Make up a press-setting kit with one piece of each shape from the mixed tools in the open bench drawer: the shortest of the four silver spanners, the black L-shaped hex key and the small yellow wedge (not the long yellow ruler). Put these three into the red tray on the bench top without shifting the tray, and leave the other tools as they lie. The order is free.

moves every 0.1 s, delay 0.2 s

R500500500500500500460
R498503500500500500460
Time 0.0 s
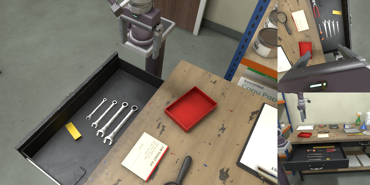C554 R500638394500600500417500556110e505569456

R494509501500500500460
R487520503500500500460
R479533504500500500460
R473543505500500500463
R469549506
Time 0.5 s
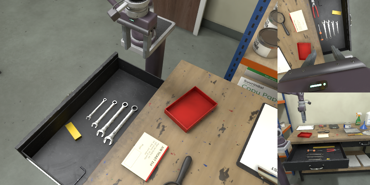C554 R496645395500600500417500556041e505569456

R467551507
R466551506
R466552506
R466553506
R467553506
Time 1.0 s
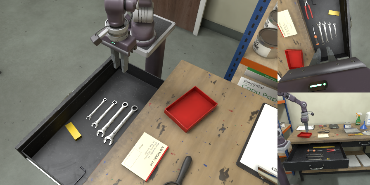C554 R480670398501600500417500556025e502570446

R468553506
R469554506
R470555506
R471556505
R473556505
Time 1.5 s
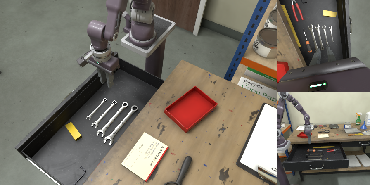C554 R465696401501600500417500556025e491579426

R475557504
R478558503
R481558503
R483558503
R487552502
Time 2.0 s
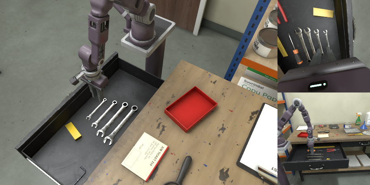C554 R454724403501600501417500556025e472598409

R491542501
R495528500
R497516500
R499507500
R500502500500501500500
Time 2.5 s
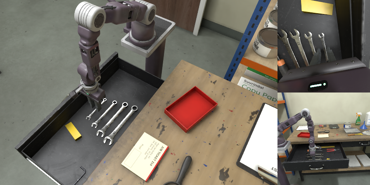C554 R450742404500600500417500556025e463614402

hold
hold
R499505501
R499509502
R499510502
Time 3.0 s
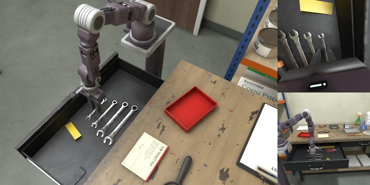C554 R450743404500600500418500557025e462615402

R500506501
R500503500
hold
hold
R500500500500500500475
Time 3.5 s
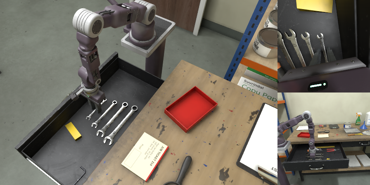C554 R449746404500600500418500557025e461618401

hold
hold
hold
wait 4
R500495500
R501489500
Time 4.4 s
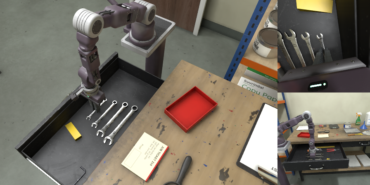C554 R449746404500600500418500557010e461618401

R501477500
R502467500
R504456499
R506452499
R506454499
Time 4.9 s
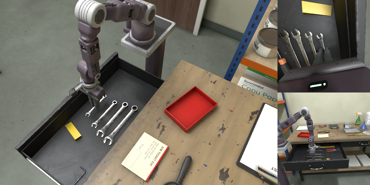C554 R450733404500600500418500557010e466607406

R505460499
R503472499
R502484499
R501493499
hold
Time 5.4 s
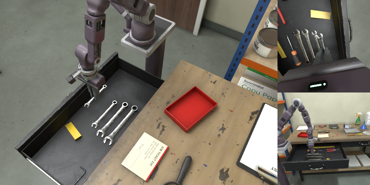C554 R452717404500600500418500557010e474593414

hold
hold
R501494500500501500500
R504486499500502500500
R515475497500503500500
R528469494500504500500
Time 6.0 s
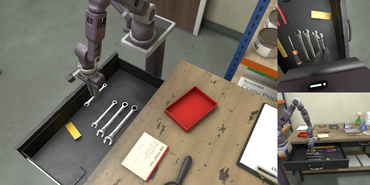C554 R453714403500600500418500558010e476591415

R542467492500505500500
R551471490500505500500
R557475489500504499500
R559479488500504499500
R560482488500504499500
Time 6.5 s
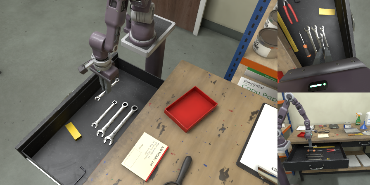C554 R472700399499600500423499564010e496580423

R561484487500505499500
R561485487500505499500
R562486487500504499500
R562486487500504499500e519497513
R562486487500504499500e511497510
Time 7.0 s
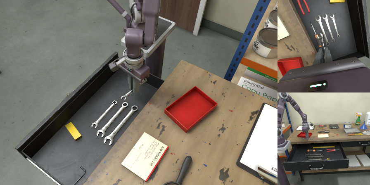C554 R501692393499600500428499569010e514576430

R561486487500505499500e507499505
R562486487500505499500e507501500
R560490487499505498500e507504494
R557496488499504498500e508507488
R547510490500503499500e510512480
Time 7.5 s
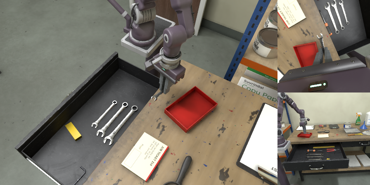C554 R530685387499600500434499575010e519576432

R537523492500502499500e510516475
R523536494e507518471
R513542497e505520470
R505540499e505518474
R502532500e505515481
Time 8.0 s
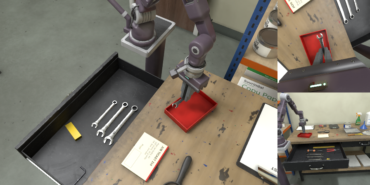C554 R546696384499600500436499577010e524584420

R501520500e502510488
R500511500500501500510e499505493
R500504499500501500506
hold
R500500500
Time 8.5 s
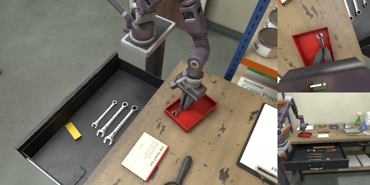C554 R546706384500600500437500577014e525589414

hold
hold
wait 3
R500494500
R500485500500500500532
R499470500
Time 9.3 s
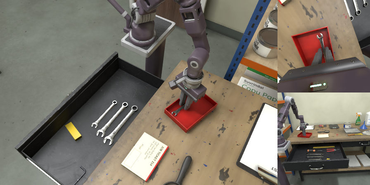C554 R546705384500600500437500577016e525588414

R497459499500499500500
R489455499500496500500
R479459498500492500500
R465473497500487500500
R453487495500483500500
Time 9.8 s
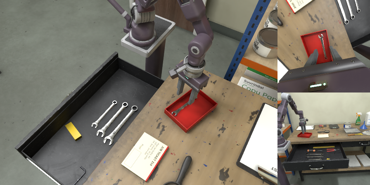C554 R542688383500600500433500574048e516580423

R444500495501481500500
R441508495501481501500
R439511495500481501500
R438512494500481501500
R438512494500481501500
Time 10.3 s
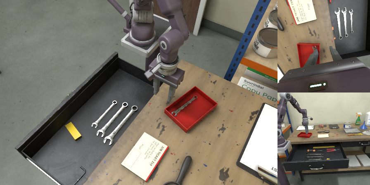C554 R517687381501600500414501551048e502578426

R438513494500481501500
R438512494500480501500e462509495
R437512494500480501500
R437512493499481501500
R438513494499481501500
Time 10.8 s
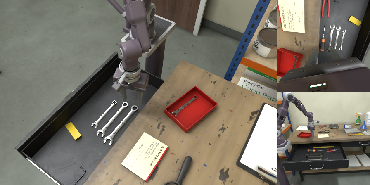C554 R487692378501600501402501521048e485582423

R439515494499481501500
R440517494500480501500
R441522494500481501500
R443526494500481501500
R446533495499481501500
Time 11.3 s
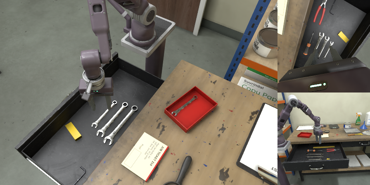C554 R459700376501600500401501488048e466591422

R450538495499481501500
R455545496499480501500
R461550496500480502500e468545492
R470554497499480502500
R477555497499481501500
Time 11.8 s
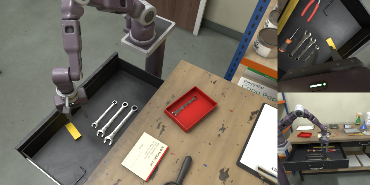C554 R436719374501600501410501457048e448610419

R484548498499484501500
R490538499500489501500
R495524499500494501500
R498514499
R499505499499499501500
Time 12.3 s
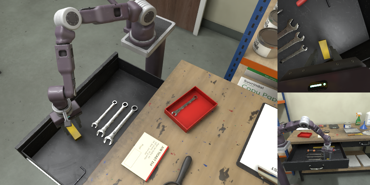C554 R429739373501600501422501438048e441628416

hold
hold
hold
R500504500
R500507501
